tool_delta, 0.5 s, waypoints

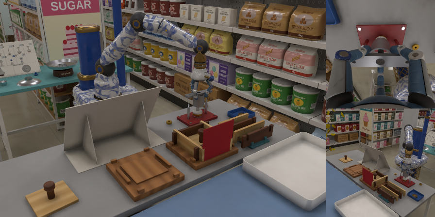R 182 560 1426, 1 100 1, -100 1 -5, 55, tips 0 -34 146, 28 17 146, -34 20 146. Base. Camera 700, 0 41 91, 100 1 0

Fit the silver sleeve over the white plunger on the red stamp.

R498502508499497500485t499506499i491499498m514491496
